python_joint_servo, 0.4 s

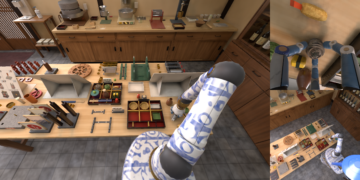R joints 38 44 11 122 -28 16 -86, 387 -183 29, 0 0 -100, 14 99 0, 45, tips 0 -30 146, 26 16 146, -27 15 146. Torso joints 585. Base. Camera 17 149 825, 63 -2 -77, -3 -100 0
arm.servo_j([0.671, 0.770, 0.186, 2.129, -0.492, 0.283, -1.494])
arm.gripper.move(0.045)
arm.move_thumb(0.000, -0.030, 0.146)
arm.move_index(0.026, 0.016, 0.146)
arm.move_middle(-0.027, 0.015, 0.146)
torso.move(0.585)
base.move(0.000, 0.000, 0.000)

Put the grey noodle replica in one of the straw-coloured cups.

arm.servo_j([0.684, 0.745, 0.201, 2.137, -0.486, 0.302, -1.501])
arm.gripper.move(0.029)
arm.move_thumb(0.000, -0.023, 0.144)
arm.move_index(0.016, 0.010, 0.142)
arm.move_middle(-0.016, 0.010, 0.143)
